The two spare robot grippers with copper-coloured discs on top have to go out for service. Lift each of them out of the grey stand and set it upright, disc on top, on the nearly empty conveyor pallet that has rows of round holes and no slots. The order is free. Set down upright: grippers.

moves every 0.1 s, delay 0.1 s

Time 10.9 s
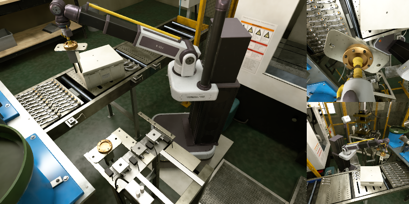C545 R382638510500600500573500568000e405602512

R505499581500509500500
R509499580500509501500
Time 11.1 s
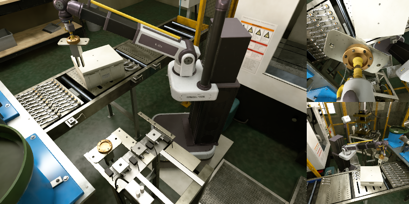C545 R382638526500600500577500563000e405602526

R511498580501509501500
R515498579501509500500
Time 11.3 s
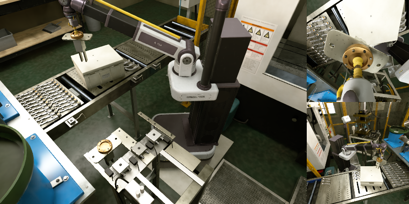C545 R383639542500600500581500559000e406602540

R519498579501509500500
R523498579500509500500
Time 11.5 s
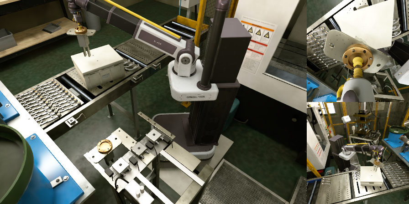C545 R386639557500600500584500554000e409602553

R527498578500509500500
R530498576500509500500
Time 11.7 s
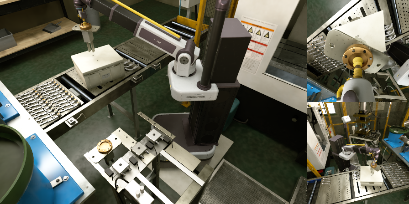C545 R390639573500600500588500548000e412602566

R533498573501509500500
R537498572501509500500
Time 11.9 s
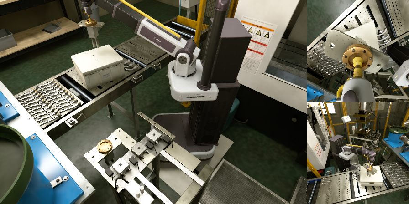C545 R395639588500600500590500543000e417602579

R540497571500509500500
R544498570500509500500
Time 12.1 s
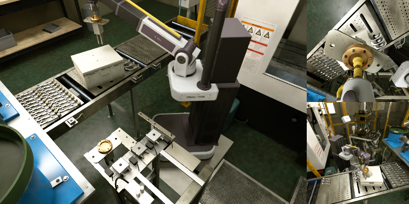C545 R402639602500600500593500538000e423602591

R547498567500509500500
R550498564501509500500
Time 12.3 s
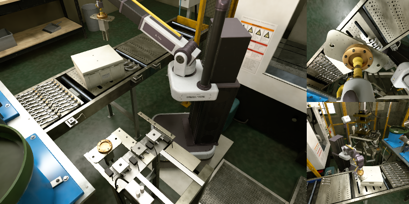C545 R410639615500600500595500532000e430602603

R552497562500509500500
R555497560500509500500
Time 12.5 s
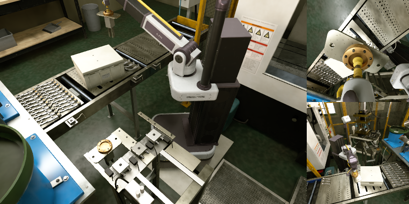C545 R419639628500600500597500526000e438603614

R558498558500508500500
R561501554501508500500
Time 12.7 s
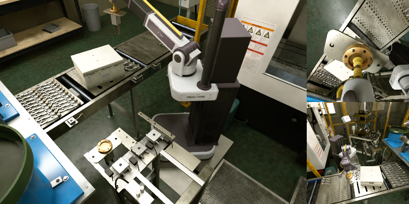C545 R430639640500600499598501520000e447602624

R562506550501509499500
R562518545500509499500
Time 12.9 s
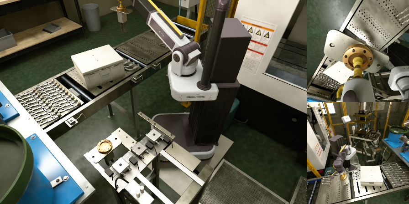C545 R441640651499600500599501515000e457603633

R560530541500508500500
R559540537500507500500
